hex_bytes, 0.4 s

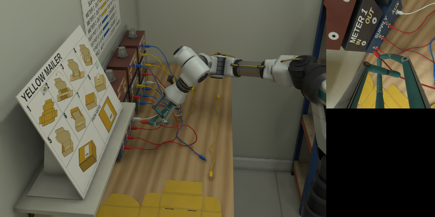R -77 865 1275, -60 80 8, 79 61 -11, 31, tips 0 53 154, 7 1 198, -5 -2 196. Base. Camera 1038, -2 53 85, 100 3 0

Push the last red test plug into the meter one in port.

8076F4920800800800C58800800800800800800800800800800800800
